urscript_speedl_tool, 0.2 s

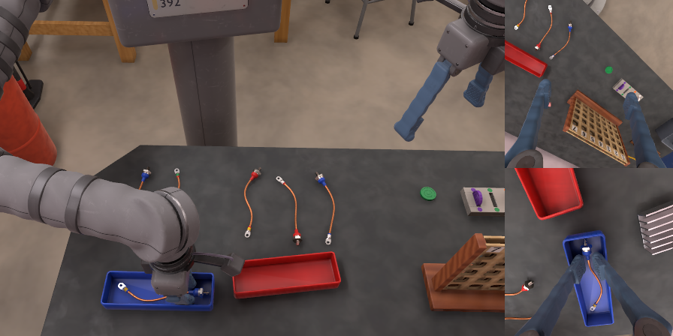R -113 734 255, 0 100 0, -1 0 -100, 13. L 286 471 436, 0 100 0, 87 0 48, 124. Camera 756, 1 82 58, 100 -1 0

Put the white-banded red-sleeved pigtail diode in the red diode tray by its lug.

speedl(in_tool([0.005, -0.006, -0.101, 0.00, 0.00, 0.00]), a=5) # right
rq_move(228) # right
speedl(in_tool([0.000, 0.000, 0.000, 0.00, 0.00, 0.00]), a=5) # left
rq_move(0) # left
